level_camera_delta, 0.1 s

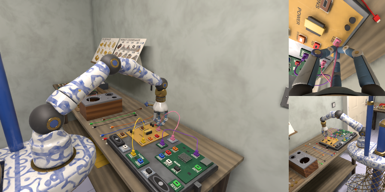R 107 490 897, 1 100 -5, 80 2 60, 1, tips 0 -9 147, 7 6 145, -6 3 146. Base. Camera 588, 1 33 95, 100 -2 0

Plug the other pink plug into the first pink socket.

R500501500499500500499t500501499i494498500m501499499 B500500500
